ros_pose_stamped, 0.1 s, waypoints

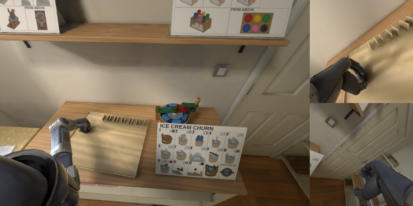R 352 -399 1279, 26 -33 -91, 89 -29 36, 41, tips 15 19 125, 21 75 126, 4 74 125, -12 74 122, -27 77 110. L 447 605 875, 0 0 -100, -95 -31 0, 15, tips 15 -30 124, 24 -59 125, 6 -60 125, -10 -40 60, -21 -40 54. Base. Camera 112 23 1597, 69 20 -69, 28 -96 0
right_pose: {position: {x: 0.3525, y: -0.3989, z: 1.2785}, orientation: {x: 0.803, y: 0.555, z: 0.015, w: 0.214}}
right_gripper: {position: 0.0406}
right_thumb: {thumb_x: 0.0150, thumb_y: 0.0189, thumb_z: 0.1247}
right_index: {index_x: 0.0206, index_y: 0.0746, index_z: 0.1258}
right_middle: {middle_x: 0.0043, middle_y: 0.0742, middle_z: 0.1255}
right_ring: {ring_x: -0.0125, ring_y: 0.0744, ring_z: 0.1218}
right_little: {little_x: -0.0274, little_y: 0.0765, little_z: 0.1096}
left_pose: {position: {x: 0.4473, y: 0.6054, z: 0.8750}, orientation: {x: 0.808, y: -0.589, z: 0.000, w: 0.000}}
left_gripper: {position: 0.0149}
left_thumb: {thumb_x: 0.0151, thumb_y: -0.0296, thumb_z: 0.1241}
left_index: {index_x: 0.0237, index_y: -0.0587, index_z: 0.1249}
left_middle: {middle_x: 0.0058, middle_y: -0.0603, middle_z: 0.1250}
left_ring: {ring_x: -0.0095, ring_y: -0.0400, ring_z: 0.0602}
left_little: {little_x: -0.0210, little_y: -0.0397, little_z: 0.0543}
base: {forward: 0.0000, left: 0.0000, turn_left: 0.000}

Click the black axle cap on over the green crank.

right_pose: {position: {x: 0.3522, y: -0.3987, z: 1.2786}, orientation: {x: 0.803, y: 0.555, z: 0.014, w: 0.215}}
right_gripper: {position: 0.0402}
right_thumb: {thumb_x: 0.0151, thumb_y: 0.0182, thumb_z: 0.1245}
right_index: {index_x: 0.0202, index_y: 0.0744, index_z: 0.1258}
right_middle: {middle_x: 0.0033, middle_y: 0.0748, middle_z: 0.1254}
right_ring: {ring_x: -0.0125, ring_y: 0.0746, ring_z: 0.1219}
right_little: {little_x: -0.0275, little_y: 0.0767, little_z: 0.1096}
left_pose: {position: {x: 0.4473, y: 0.6055, z: 0.8922}, orientation: {x: 0.810, y: -0.586, z: 0.001, w: -0.001}}
left_gripper: {position: 0.0007}
left_thumb: {thumb_x: 0.0161, thumb_y: -0.0385, thumb_z: 0.1221}
left_index: {index_x: 0.0230, index_y: -0.0544, index_z: 0.1233}
left_middle: {middle_x: 0.0057, middle_y: -0.0560, middle_z: 0.1234}
left_ring: {ring_x: -0.0095, ring_y: -0.0410, ring_z: 0.0571}
left_little: {little_x: -0.0211, little_y: -0.0407, little_z: 0.0523}
base: {forward: 0.0001, left: 0.0000, turn_left: 0.000}
